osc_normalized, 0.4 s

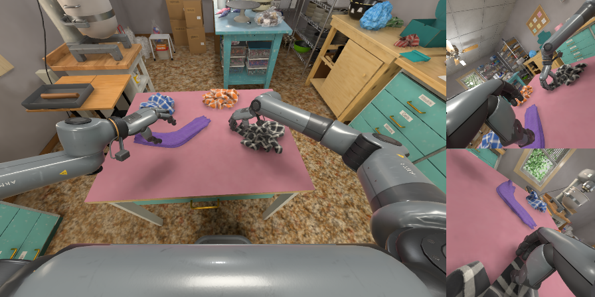R 647 -78 134, 2 2 -100, 40 91 3, 30, tips 17 23 124, 26 70 125, 6 70 124, -15 70 121. L 479 205 305, 33 -24 -91, -76 51 -41, 62, tips 17 -8 123, 27 -86 124, 6 -86 125, -16 -86 121. Base. Head 0 54. Camera 123 0 695, 58 0 -81, 0 -100 0

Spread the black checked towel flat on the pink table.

[0.000, 0.004, -0.043, 0.000, 0.000, 0.000, 0.36, 0.000, 0.007, -0.002, 0.000, 0.000, 0.000, 0.000, 0.000, 0.000, 0.000, 0.000, 0.000, 0.000, 0.000, 0.000, 0.000, 0.000, 0.000, -0.30, 0.000, 0.000, 0.000, 0.000, 0.000, 0.000, 0.000, 0.000, 0.000, 0.000, 0.000, 0.000, 0.000, 0.000, 0.000, 0.000, 0.000]
